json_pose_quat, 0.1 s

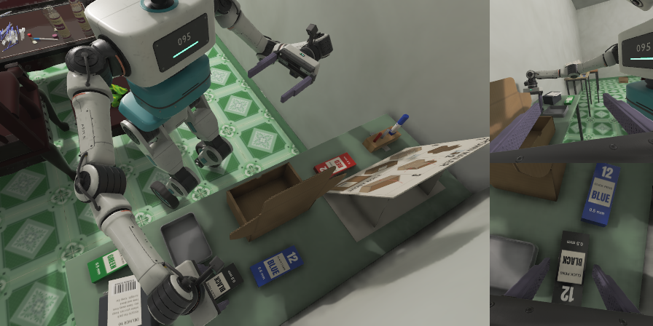R 611 -407 30, 9 28 -96, 95 -32 0, 86. L 389 93 263, -14 -99 -7, -99 14 -1, 128. Base. Camera 687 -432 792, -29 43 -86, 78 62 5
{"right": {"position": [0.611, -0.407, 0.030], "rotation": [0.087, -0.803, -0.577, -0.117], "gripper": 0.086}, "left": {"position": [0.389, 0.093, 0.263], "rotation": [0.514, 0.478, -0.554, 0.448], "gripper": 0.128}, "base": [0.000, 0.000, 0.000]}

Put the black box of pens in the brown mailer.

{"right": {"position": [0.612, -0.404, 0.017], "rotation": [0.086, -0.804, -0.577, -0.118]}}
